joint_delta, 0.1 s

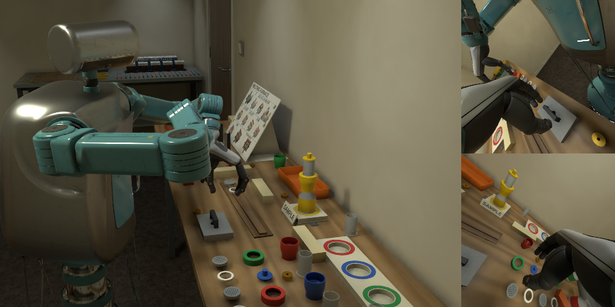R joints 103 24 -88 127 61 -101 100, 421 -55 202, -2 -5 -100, 100 -2 -2, 49, tips 15 15 124, 21 79 126, 4 79 126. L joints 59 55 -48 131 93 -75 -25, 352 141 162, 3 -1 -100, 2 100 -1, 39, tips 15 -20 124, 21 -74 125, 4 -74 125. Torso joints 291. Base. Camera 471 -1217 699, -3 95 -32, 100 3 -1

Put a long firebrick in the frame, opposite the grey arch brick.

R500499500499501499500501t500500500i500500500m500500500 L499501501501500501500499t500501500i500500500m500500500 B500500444
